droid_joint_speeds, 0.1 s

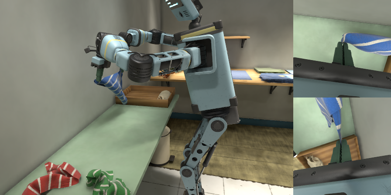R joints 117 5 -93 77 93 -85 -15, 513 44 279, 17 5 -98, 99 -5 16, 2. L joints 98 59 -65 103 79 -96 34, 519 342 293, 29 -1 -96, -12 -99 -2, 2. Torso joints 485. Base. Camera -32 1307 548, 27 -91 -32, -96 -28 -3

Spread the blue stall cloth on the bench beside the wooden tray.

[0.04, -0.08, -0.02, -0.12, 0.01, -0.12, -0.14, 1.00, -0.04, -0.04, -0.01, -0.13, 0.01, -0.05, 0.24, 1.00, 0.000, 0.000, 0.000, 0.00]
